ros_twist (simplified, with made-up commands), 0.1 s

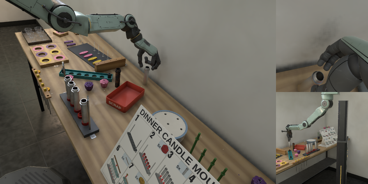R 754 -314 130, 1 -4 -100, 34 -94 4, 48, tips 19 22 149, 31 90 150, 8 90 150, -13 49 79. Base. Camera -131 -715 689, 71 35 -61, 51 -85 11

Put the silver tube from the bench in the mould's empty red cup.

twist: {linear: {x: -0.003, y: -0.004, z: -0.073}, angular: {x: 0.00, y: 0.00, z: 0.00}}
gripper: {position: 0.043}
thumb: {thumb_x: -0.001, thumb_y: 0.025, thumb_z: 0.000}
index: {index_x: 0.000, index_y: -0.025, index_z: 0.000}
middle: {middle_x: 0.000, middle_y: -0.030, middle_z: 0.000}
ring: {ring_x: 0.000, ring_y: 0.000, ring_z: 0.000}
cmd_vel: {linear: {x: 0.000, y: 0.000}, angular: {z: 0.00}}
